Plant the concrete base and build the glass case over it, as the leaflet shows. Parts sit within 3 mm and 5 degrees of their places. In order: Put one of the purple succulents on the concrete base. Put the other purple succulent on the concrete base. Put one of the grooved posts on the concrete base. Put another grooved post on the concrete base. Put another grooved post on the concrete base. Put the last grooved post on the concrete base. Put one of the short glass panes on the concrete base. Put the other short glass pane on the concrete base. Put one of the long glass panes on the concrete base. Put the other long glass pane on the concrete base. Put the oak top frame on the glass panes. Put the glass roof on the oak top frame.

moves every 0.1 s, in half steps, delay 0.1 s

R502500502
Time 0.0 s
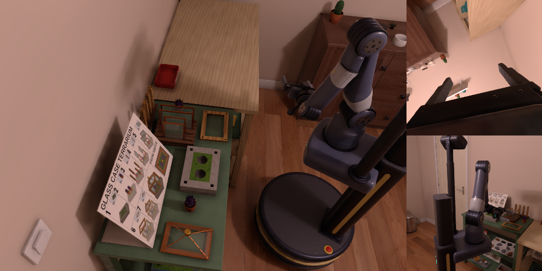C550 R614723520499516599402481502110e635632465

B503503500
B509510500
R498500500 B518520500
B526529500
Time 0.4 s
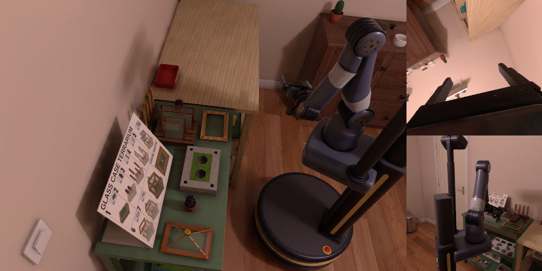C550 R609723519499516599402480502110e630632464

B533537500
B538542500
B541546500
B542547500
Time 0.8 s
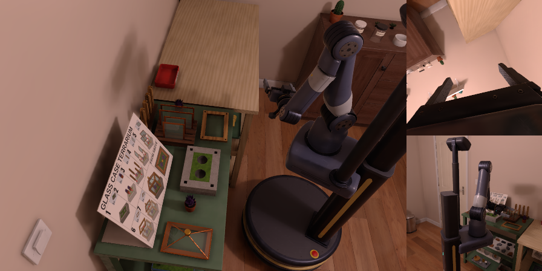C550 R586723512499516599402481502110e607632457

B541545500
B538542500
B533536500
B526528500
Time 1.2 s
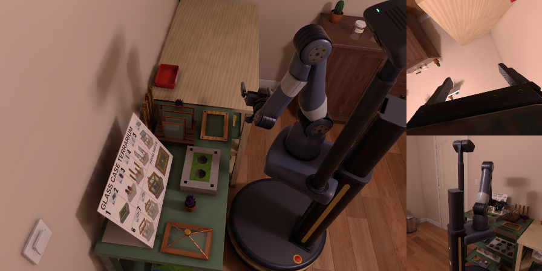C550 R562723506499516599402481502110e584632450

B518520501
B509510500
hold
hold
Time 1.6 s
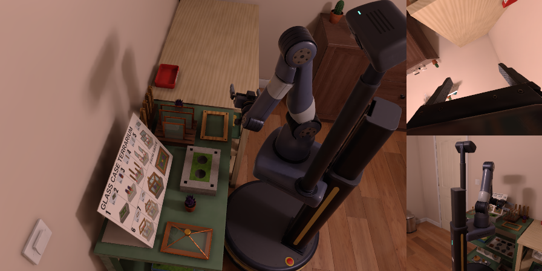C550 R555723504499516599402481502110e577631449

hold
hold
R500502502
R502510502e500510500
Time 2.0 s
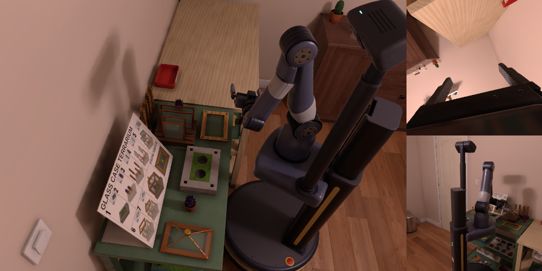C550 R556724504499516599402481502110e576632449

R502526502e502526500
R502540500e498540500
R502552500e486548497
R502550500e488548499
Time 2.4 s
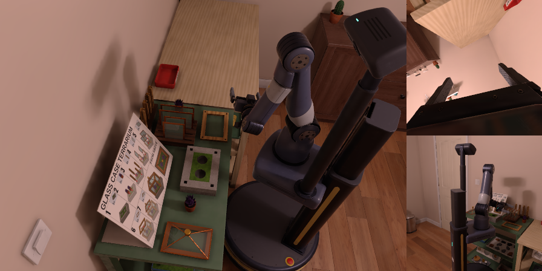C550 R556732504499516599402481502110e575640448

R500544502e496544500
R502542502e500542500
R502542502e500542500
R502538500e504540500
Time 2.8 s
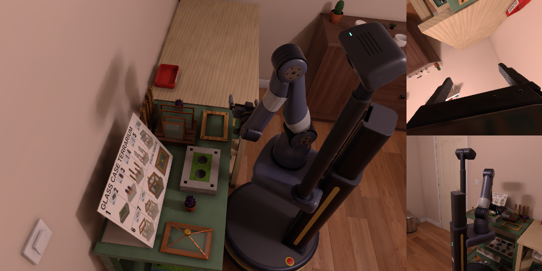C550 R556742504499516599402481502110e574649448

R500536500e510538500
R500526500e522532503
R502512502e518516503
hold
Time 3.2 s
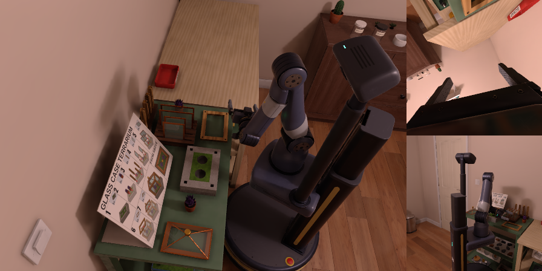C550 R556747504499516599402481502110e577655449

hold
hold
hold
E498502
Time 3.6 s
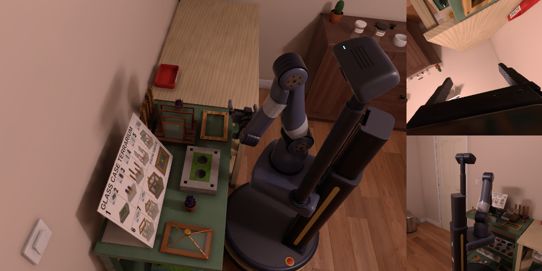C550 R556747504499516599402481502110e577655449

E482516
E454540
E428563
E419572
E432560
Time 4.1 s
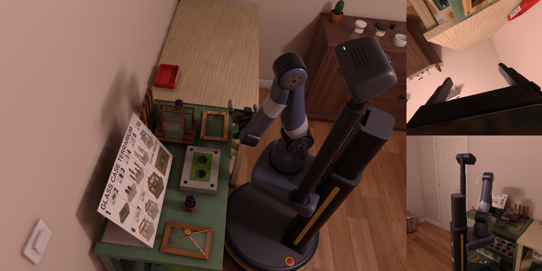C550 R556747504499516599402481502110e577655449

hold
hold
hold
hold
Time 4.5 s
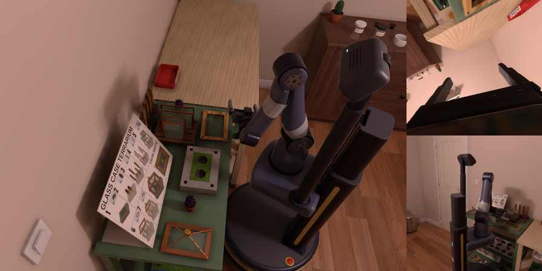C550 R556747504499516599402481502110e577655449

hold
hold
hold
R480506509489510500500
R460512519479520501500
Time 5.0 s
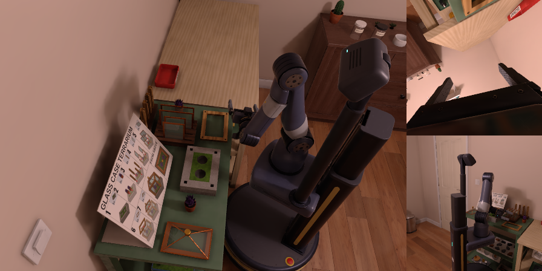C550 R554748505501519598402481505110e577655449

R449516524469530503500
R449516523463534505462
R448514521460534508500
R451514517459536510500
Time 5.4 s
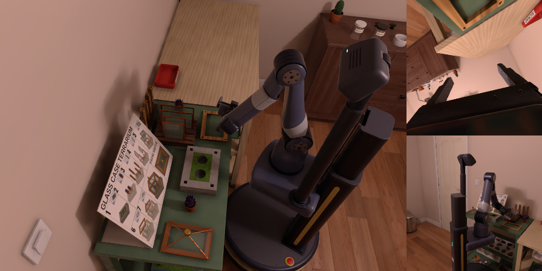C550 R543751509523544587407483533097e577655455

R454512514460536514500
R455512512462536518500
R457512511465536521500
R457510511466536523500
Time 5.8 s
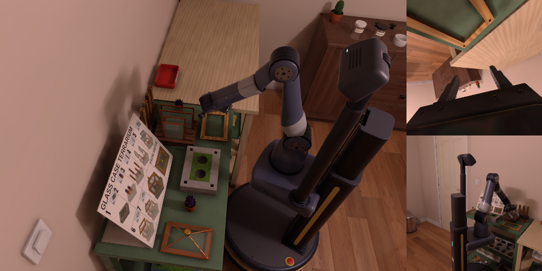C550 R532754511537569562423486562072e573657461

R459510510469536526500
R457510509470538528500
R455510510471536532500
R455508510473536533500
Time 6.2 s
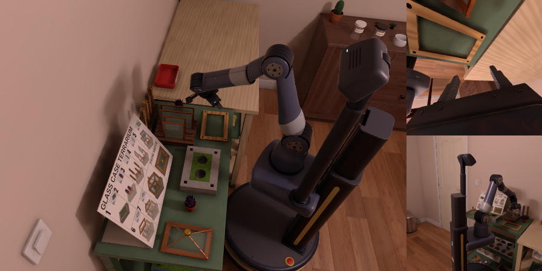C550 R522756513534588533445490583072e570659467

R453508510476536534500
R451508511479536537500
R449508512484536538500
R447508512484536540500
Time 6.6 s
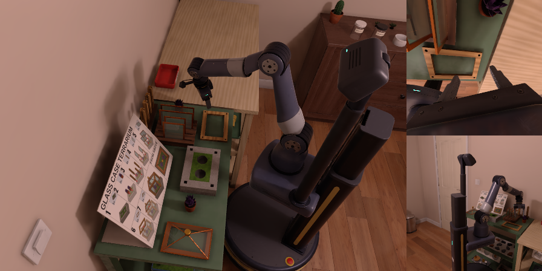C550 R511758516515598511473494596072e569661473

R444510516487536541500
R443510518491538541500
R441510519496536542500
R438512522498536541500
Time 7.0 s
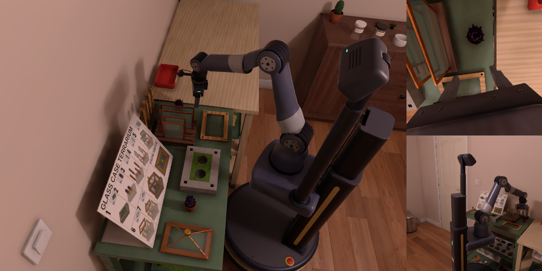C550 R498761519487599503502497600072e569662477

R437518525500534540500
R437524525503532539500
R450524520504526530500
R467520514505516520500
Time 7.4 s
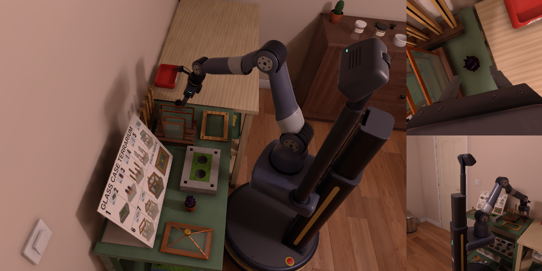C550 R485765525463593510526500597072e567664480

R483512506
R496502499501502504500
hold
hold
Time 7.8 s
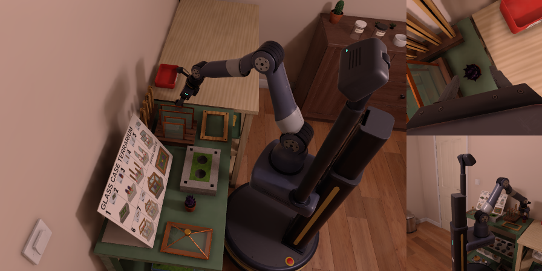C550 R483767525460591512529500596072e566665480

hold
hold
hold
R504498501
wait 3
R498512494498500501500
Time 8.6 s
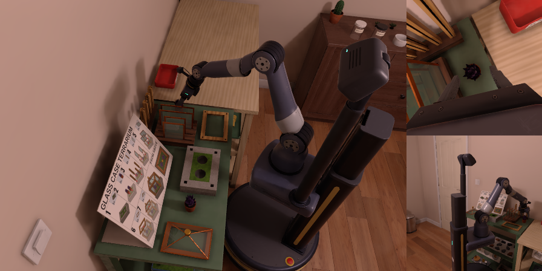C550 R483767525460591512529500596072e566665480

R493524492
R490534495498500501500
R491536499
R492536503
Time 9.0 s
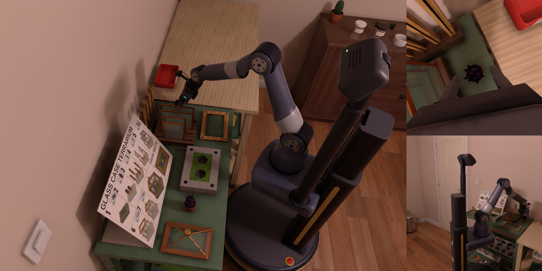C550 R481774524459591511529501596072e562668482

R494528502
R496522501
R498514501
R500506500
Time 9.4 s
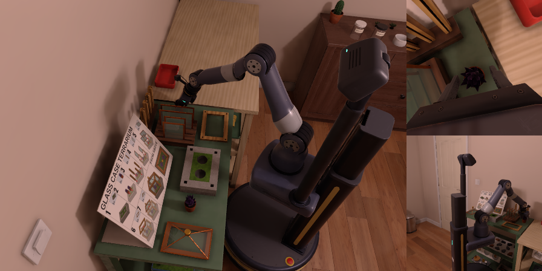C550 R480779525459591511529501596072e559671483

hold
hold
R502498499500500500467
hold
hold
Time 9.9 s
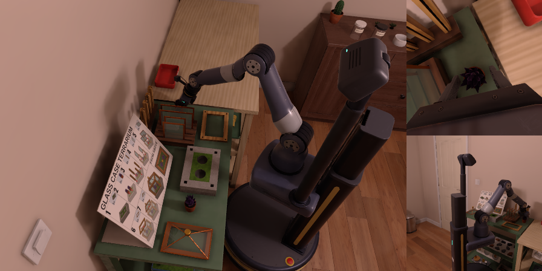C550 R480779525460591511529501596062e559671483

hold
hold
hold
hold
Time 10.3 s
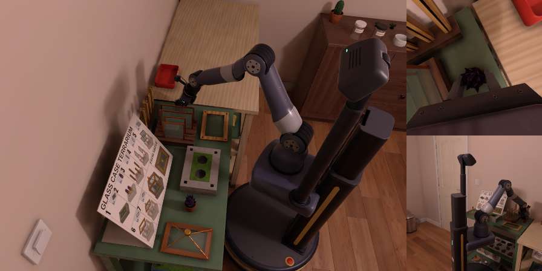C550 R480779525460591511529501596044e559671483

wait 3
R503482501
R503460501
R503428497
R504406492
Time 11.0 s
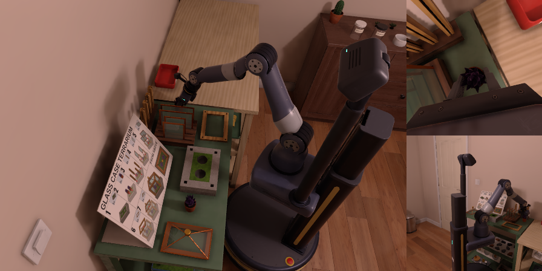C550 R480771525459591511529501596044e562668481

R508394480500498500500
R510394469
R514400455500498500500
R518410438500496500500
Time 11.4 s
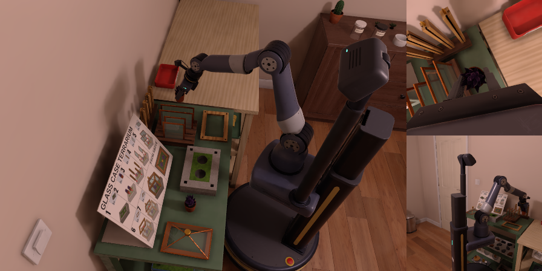C550 R481749518459591511528501596044e573659473

R523428422500496500500
R527446408500496500500
R528466399500496500500
R529482392500496500500
